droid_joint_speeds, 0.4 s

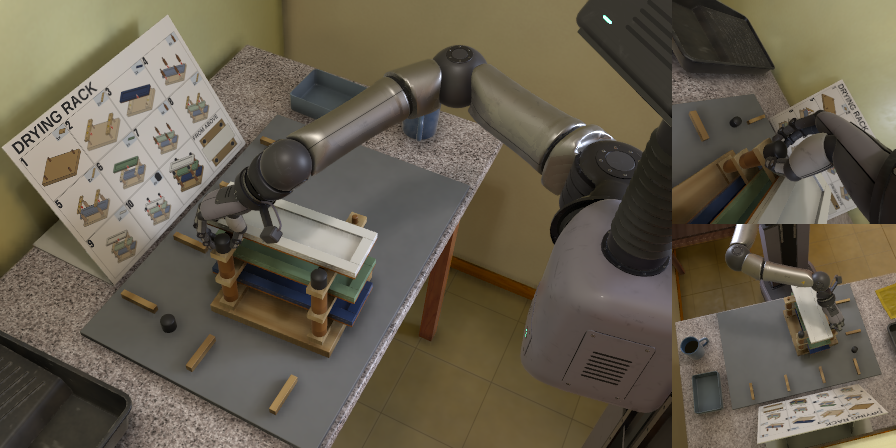R joints 91 42 83 98 -124 -59 58, 586 -75 189, 5 0 -100, 99 15 5, 18, tips 12 23 104, 21 53 105, 5 54 105, -9 36 47. Torso joints 780. Base. Camera 208 558 1055, 19 -63 -75, -95 -31 1

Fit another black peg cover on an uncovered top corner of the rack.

[0.03, 0.01, 0.01, 0.02, 0.03, -0.02, -0.01, 0.56, 0.000, -0.024, 0.001, 0.000, 0.026, 0.000, 0.000, 0.025, 0.001, 0.000, -0.001, 0.007, 0.000, 0.000, 0.000, 0.000]
